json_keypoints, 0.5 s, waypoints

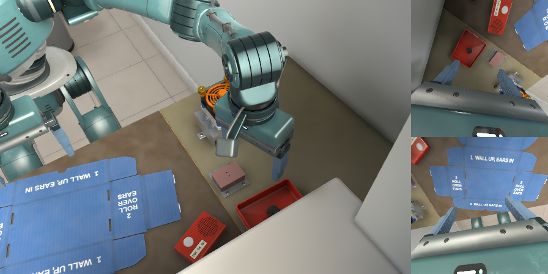R 416 13 988, 0 0 -100, 0 -100 0, 110. L 593 339 958, 1 0 -100, -94 -33 -1, 86. Base. Camera 872 147 1459, -57 23 -79, 49 86 -10
{"right": {"points": [416.3, 13.1, 1108.2, 416.4, 78.1, 988.2, 416.3, -51.9, 988.2]}, "left": {"points": [591.2, 339.3, 1078.1, 542.6, 321.5, 957.5, 643.1, 356.8, 958.8]}, "base": [0.0, 0.0, 0.000]}

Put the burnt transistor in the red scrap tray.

{"right": {"points": [416.6, 13.1, 1108.0, 416.7, 78.0, 987.9, 416.5, -52.0, 988.0]}, "left": {"points": [570.4, 327.3, 1092.3, 511.9, 299.1, 972.3, 629.9, 353.6, 972.3]}, "base": [0.0, 0.1, 0.000]}
